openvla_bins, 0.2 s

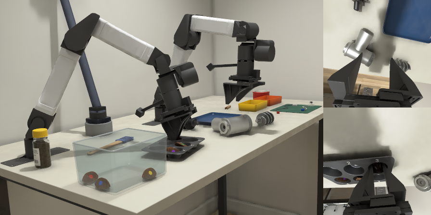R 37 100 1161, 34 94 3, 35 -15 93, 26. L 256 -28 1331, 0 98 19, 62 -14 77, 75. Camera 301, -5 -99 -16

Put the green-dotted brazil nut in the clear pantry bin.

128 128 128 128 128 128 90 128 128 128 128 128 128 255
